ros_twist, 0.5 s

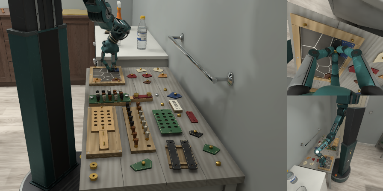R -22 400 30, 0 0 -100, 91 42 0, 9, tips 0 -11 152, 12 7 152, -11 7 152. Base. Camera 821 -853 576, -40 81 -43, 89 46 5

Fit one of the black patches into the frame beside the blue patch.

twist: {linear: {x: 0.000, y: 0.000, z: 0.019}, angular: {x: 0.00, y: 0.00, z: 0.00}}
gripper: {position: 0.028}
thumb: {thumb_x: 0.000, thumb_y: -0.025, thumb_z: 0.000}
index: {index_x: 0.020, index_y: 0.012, index_z: 0.000}
middle: {middle_x: -0.020, middle_y: 0.012, middle_z: 0.000}
cmd_vel: {linear: {x: 0.000, y: 0.000}, angular: {z: 0.000}}
